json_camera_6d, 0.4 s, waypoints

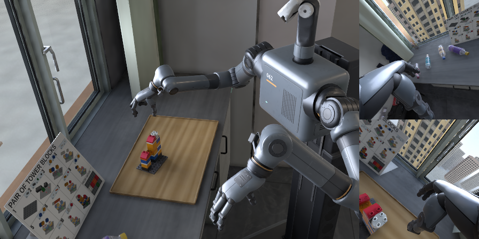R -160 -28 1844, 4 82 57, -99 -4 14, 71, tips 17 3 123, 27 90 125, 6 90 124, -13 41 67. L 145 238 1065, 7 81 58, 91 -29 31, 96, tips 17 13 122, 29 -106 123, 6 -107 125, -18 -107 121. Base. Camera 1240, -7 -82 -58
{"right": {"position": [-0.160, -0.028, 1.844], "rotation": [-0.137, 0.568, -0.811, -0.990, -0.041, 0.138], "gripper": 0.071, "thumb": [0.017, 0.003, 0.123], "index": [0.027, 0.090, 0.125], "middle": [0.006, 0.090, 0.124], "ring": [-0.013, 0.041, 0.067]}, "left": {"position": [0.145, 0.238, 1.065], "rotation": [-0.418, -0.501, 0.758, 0.906, -0.293, 0.305], "gripper": 0.096, "thumb": [0.017, 0.013, 0.122], "index": [0.029, -0.106, 0.123], "middle": [0.006, -0.107, 0.125], "ring": [-0.018, -0.107, 0.121]}, "base": [0.000, 0.000, 0.000]}

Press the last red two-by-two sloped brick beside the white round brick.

{"right": {"position": [-0.165, -0.042, 1.861], "rotation": [-0.051, 0.569, -0.821, -0.998, 0.008, 0.067], "gripper": 0.070, "thumb": [0.017, 0.003, 0.123], "index": [0.027, 0.090, 0.125], "middle": [0.006, 0.091, 0.124], "ring": [-0.013, 0.040, 0.066]}, "left": {"position": [0.145, 0.238, 1.065], "rotation": [-0.417, -0.501, 0.758, 0.906, -0.293, 0.305], "gripper": 0.096, "thumb": [0.017, 0.013, 0.122], "index": [0.029, -0.106, 0.123], "middle": [0.006, -0.107, 0.125], "ring": [-0.018, -0.107, 0.121]}, "base": [0.000, 0.000, 0.000]}
